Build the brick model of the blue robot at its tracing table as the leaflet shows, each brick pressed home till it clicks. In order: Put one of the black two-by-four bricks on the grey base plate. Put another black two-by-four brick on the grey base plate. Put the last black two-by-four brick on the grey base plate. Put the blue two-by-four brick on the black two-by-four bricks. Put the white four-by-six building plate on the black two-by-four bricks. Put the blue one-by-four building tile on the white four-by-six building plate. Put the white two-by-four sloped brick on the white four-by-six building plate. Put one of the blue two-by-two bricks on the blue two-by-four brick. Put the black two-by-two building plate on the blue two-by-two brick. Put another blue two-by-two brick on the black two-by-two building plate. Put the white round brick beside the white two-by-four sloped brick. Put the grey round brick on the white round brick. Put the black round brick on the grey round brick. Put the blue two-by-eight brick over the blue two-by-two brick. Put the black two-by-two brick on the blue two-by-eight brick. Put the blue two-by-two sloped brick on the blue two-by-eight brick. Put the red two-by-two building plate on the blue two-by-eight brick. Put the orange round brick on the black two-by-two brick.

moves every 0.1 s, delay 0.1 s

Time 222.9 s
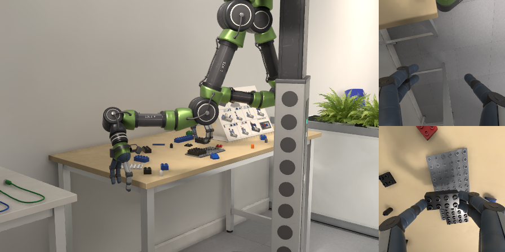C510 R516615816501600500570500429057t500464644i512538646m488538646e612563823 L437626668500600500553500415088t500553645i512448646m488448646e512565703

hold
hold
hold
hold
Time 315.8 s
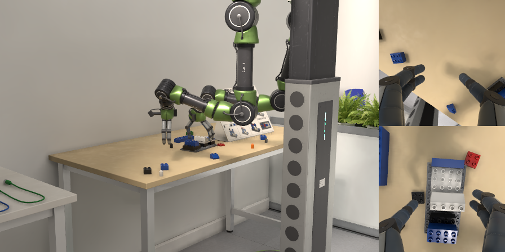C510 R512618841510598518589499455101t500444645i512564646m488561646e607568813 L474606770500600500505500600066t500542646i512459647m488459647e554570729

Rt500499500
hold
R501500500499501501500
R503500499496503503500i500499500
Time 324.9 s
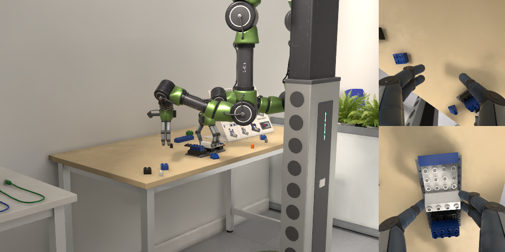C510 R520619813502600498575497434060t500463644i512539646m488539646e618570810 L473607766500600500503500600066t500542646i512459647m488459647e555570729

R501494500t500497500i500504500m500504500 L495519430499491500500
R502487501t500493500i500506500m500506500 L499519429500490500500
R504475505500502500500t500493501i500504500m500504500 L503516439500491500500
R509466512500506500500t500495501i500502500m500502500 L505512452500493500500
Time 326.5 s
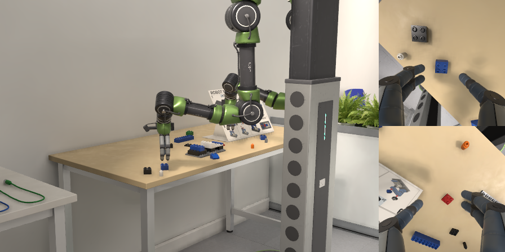C510 R553606857500600499490499401074t500454645i512545646m488545646e629570809 L472615737501600500489500599066t500542646i512459647m488459647e559569731

R504500505501504500500
hold
hold
hold
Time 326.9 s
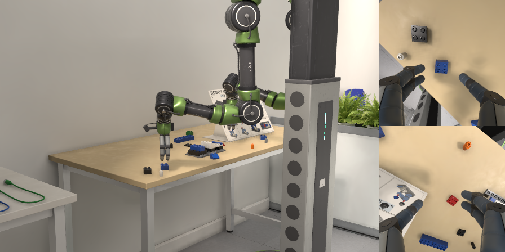C510 R554606858500600500486500401074t500454645i512545646m488545646e629570809 L472615737501600500489500599066t500542646i512459647m488459647e559569731

L501505499500499501500t500496500i500504500m500504500
L501512499t500495500i500505500m500505500
L502519499500498501500m500505500
L502522499t500495500i500505500m500505500
L502521499t500495500i500505500m500505500
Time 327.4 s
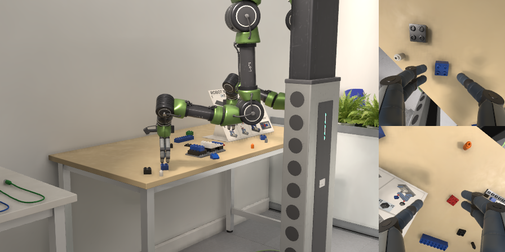C510 R554606858500600500486500401074t500454645i512545646m488545646e629570809 L472619736500600500488500599057t500538646i512464647m488464647e559569731

L501518499t500495500i500505500m500505500
L501514500t500495500i500505500m500505500
L501510500t500495500i500505500m500505500
Lt500495500i500506500m500505500
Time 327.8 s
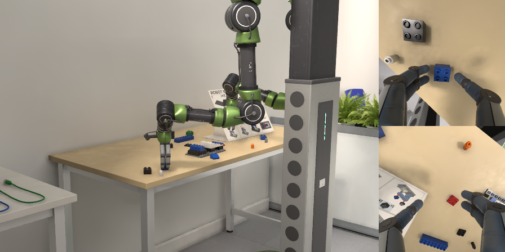C510 R554606858500600500486500401074t500454645i512545646m488545646e629570809 L472625736500600500487500599046t500532646i512469647m488469647e560569731

Lt500494500i500506500m500506500
Lt500494500i500506500m500506500
Lt500494500i500506500m500505500
Lt500494500i500506500m500506500
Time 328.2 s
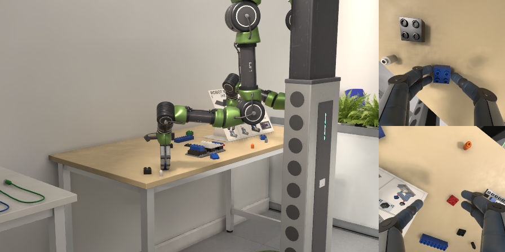C510 R554606858500600500486500401074t500454645i512545646m488545646e629570809 L472626736500600500487500599033t500525646i512476647m488475647e560569731

Lt500494500i500506500m500506500
Lt500498499i500502499m500501499
Lt500488496i500510497m500509497
Lt500477490i500518493m500517493
Lt500470485i500524490m500523491
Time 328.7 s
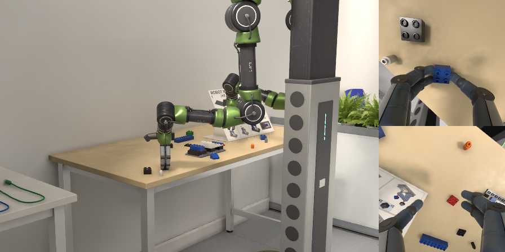C510 R554606858500600500486500401074t500454645i512545646m488545646e629570809 L472626736500600500487500599028t500523646i512478647m488478647e560569731

Lm500523491
Li500525490m500524491
L502497501t500473487
L506487506500501500500
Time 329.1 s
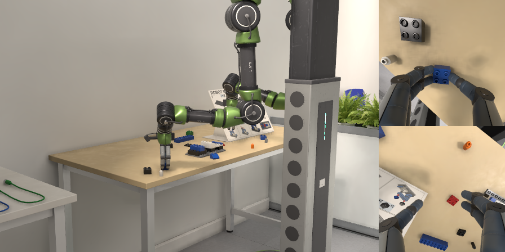C510 R554606858500600500486500401074t500454645i512545646m488545646e629570809 L472626736500600500487500599025t500520644i512478647m488478646e560569731

L514474514500504500500
L527465531499510500500
L539463547499516500500
L547465560499522500500
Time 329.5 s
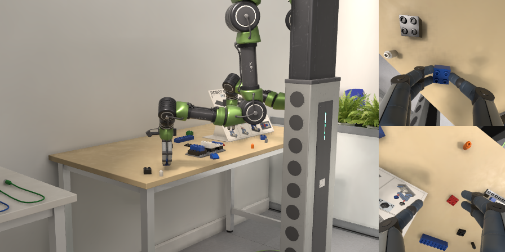C510 R554606858500600500486500401074t500454645i512545646m488545646e629570809 L475620740500600500491500600025t500520644i512478647m488478646e563569731

L551469567499527500500
L550473570500530500500
L548476571500532500500
L545480573500533499500
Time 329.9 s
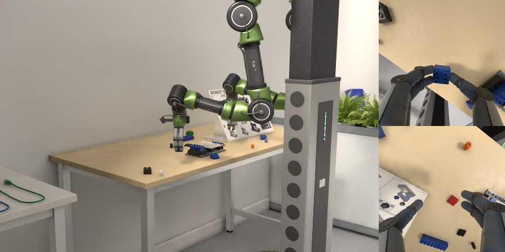C510 R554606858500600500486500401074t500454645i512545646m488545646e629570809 L490610759499600498516502599025t500520644i512478647m488478646e571567726

L542484575500534499500
L536494578500532500500
L530504577500530500500
L521517563500522500500
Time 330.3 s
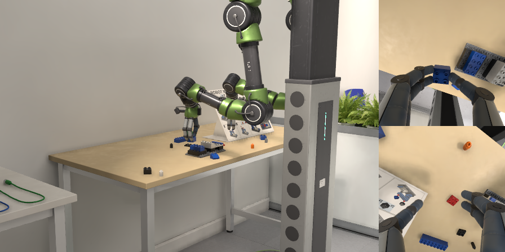C510 R554606858500600500486500401074t500454645i512545646m488545646e629570809 L504605784497600497552504585025t500520644i512478647m488478646e562569721

L513524545501515499500
L507522526501508499500
hold
hold
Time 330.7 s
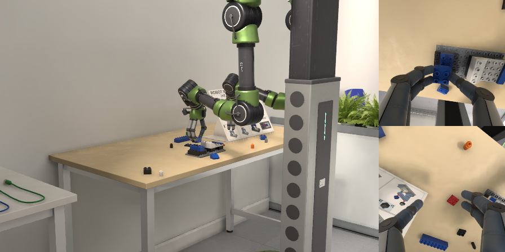C510 R554606858500600500486500401074t500454645i512545646m488545646e629570809 L508611798497600497565504576025t500520644i512478647m488478646e556569724

hold
hold
Lt500474488i500525489
hold
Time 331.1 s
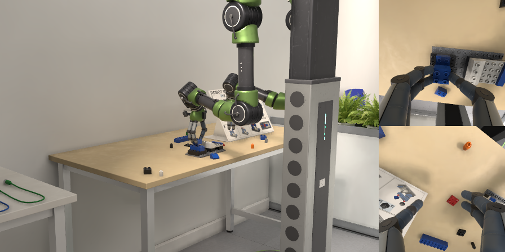C510 R554606858500600500486500401074t500454645i512545646m488545646e629570809 L508612799498600497566504575025t500520644i512478647m488478646e556569724

L501501499
R501499499 L501503499500499501500
L502505499
L501505500
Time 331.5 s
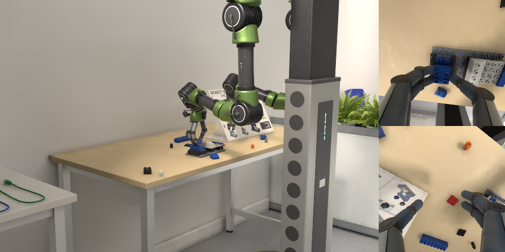C510 R554606858500600500486500401074t500454645i512545646m488545646e629570809 L508613799497600497565504575025t500520644i512478647m488478646e556569724

L501506500
L501507500
L501508500
L501511499
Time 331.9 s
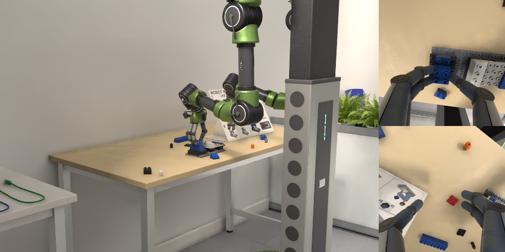C510 R554606858500600500486500401074t500454645i512545646m488545646e629570809 L508614799497600498565504576025t500520644i512478646m488478646e556569724

L501513499
L501513499
Lt500473487i500524491m500523491
hold
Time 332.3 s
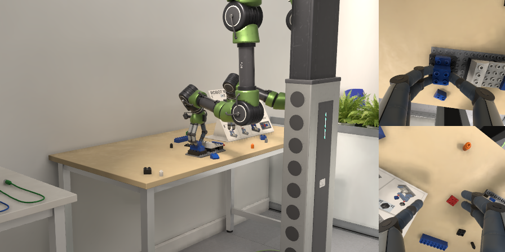C510 R554606858500600500486500401074t500454645i512545646m488545646e629570809 L508615799496600498565504576025t500520644i512478646m488478646e556569724

L500507499
L500503499
L500502499
hold
hold
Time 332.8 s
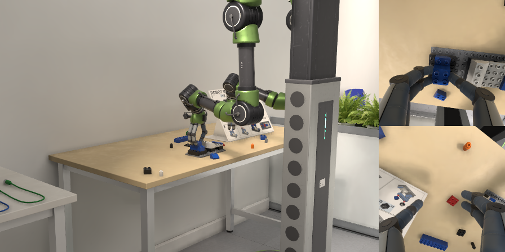C510 R554606858500600500486500401074t500454645i512545646m488545646e629570809 L508615799496600498565504576025t500519643i512478646m488477646e556569724

hold
L500501499t500480492i500519494m500518494
L500499499t500493498i500507499m500506499
Lt500501500i500499500m500499500
L501498499t500502500i500498500m500498500
L501493499t500502500i500497500m500497500
L501487500t500503500i500496500m500496500
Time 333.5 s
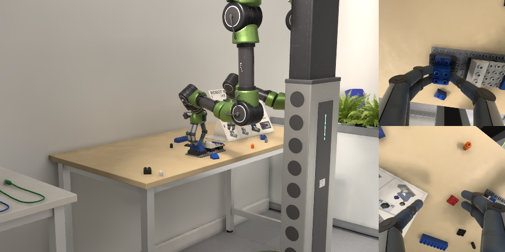C510 R554606858500600500486500401074t500454645i512545646m488545646e629570809 L508615799497600497565504576029t500522644i512476647m488476646e556569724

L500477503t500513501i500489500m500489500
L498470510t500513501
L494470529500498500500
L490476549500496499500
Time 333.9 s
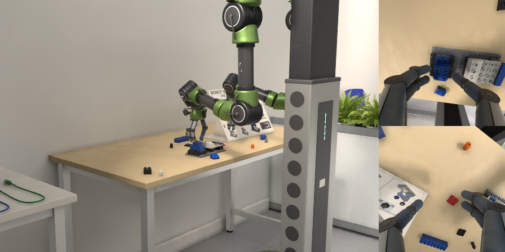C510 R554606858500600500486500401074t500454645i512545646m488545646e629570809 L508608800497600497565504576050t500534645i512466647m488466646e554570726

L486488565501494499500
L485498574502494498500t500501500
L484507577502493499500
L484513577502493499500
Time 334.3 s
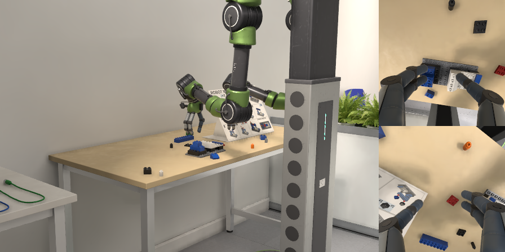C510 R554606858500600500486500401074t500454645i512545646m488545646e629570809 L505605817498600498561503579055t500536645i512465647m488464646e545569737

L485518574502492499500
L487521568503491499500
L490523553
L493523536502495500500
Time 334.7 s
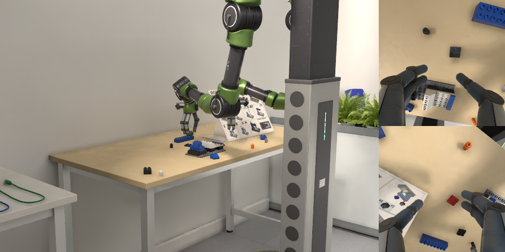C510 R554606858500600500486500401074t500454645i512545646m488545646e629570809 L500609840500600498555501584055t500536645i512465647m488464646e536566753

L496517520
hold
hold
hold
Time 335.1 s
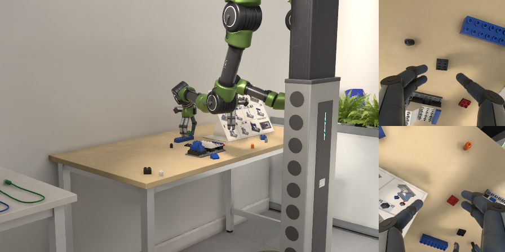C510 R554606858500600500486500401074t500454645i512545646m488545646e629570809 L498615849500600500551500586055t500536645i512465647m488464646e533563760

L500500499
hold
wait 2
L500505499t500495500i500505500m500505500
L500512500500501500500
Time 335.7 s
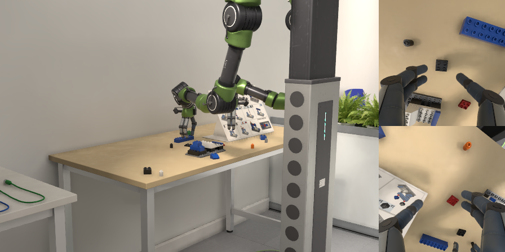C510 R554606858500600500486500401074t500454645i512545646m488545646e629570809 L498616849500600500551500586055t500536645i512465647m488464646e533563760

L499519500i500505500
L499522500t500495500i500505500m500505500
L499521499t500496500i500505500m500505500
L500519499t500496500i500505500
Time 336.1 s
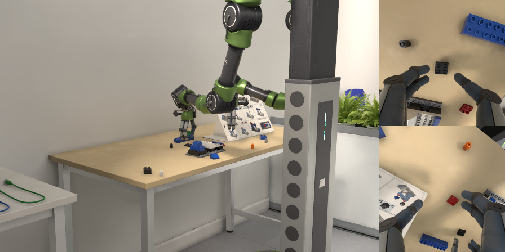C510 R554606858500600500486500401074t500454645i512545646m488545646e629570809 L498621850500600500552500585043t500531645i512470647m488470646e533563760

L501514499t500496500i500505500m500505500
L501509499t500496500i500505500m500504500
L501505499t500496500i500505500m500504500
Lt500496500i500505500m500504500
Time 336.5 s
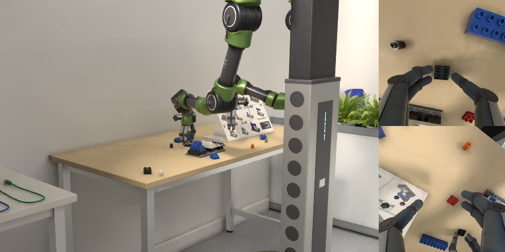C510 R554606858500600500486500401074t500454645i512545646m488545646e629570809 L498625850500600500552500585034t500526645i512475647m488475646e533563760

Lt500496500i500505500m500504500
Lt500496500i500505500m500504500
Lt500496500i500505500m500504500
Lt500496500i500505500m500504500
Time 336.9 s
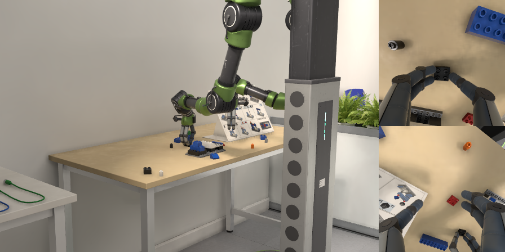C510 R554606858500600500486500401074t500454645i512545646m488545646e629570809 L498626850500600500552500585025t500522645i512481647m488479646e533563760

Lt500496500i500505500m500504500
Lt500496500i500505500m500504500
Lt500501500i500500499m500504500
Li500500499m500504500
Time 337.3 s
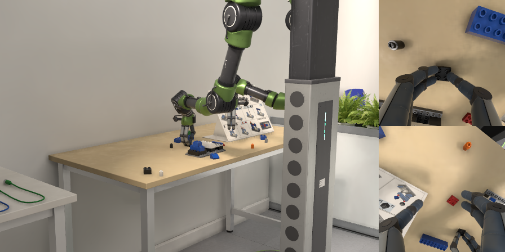C510 R554606858500600500486500401074t500454645i512545646m488545646e629570809 L498626850500600500552500585017t500518645i512485647m488483646e533563760

Lm500502500
Lt500493498i500506499m500503499
Lt500493498
hold
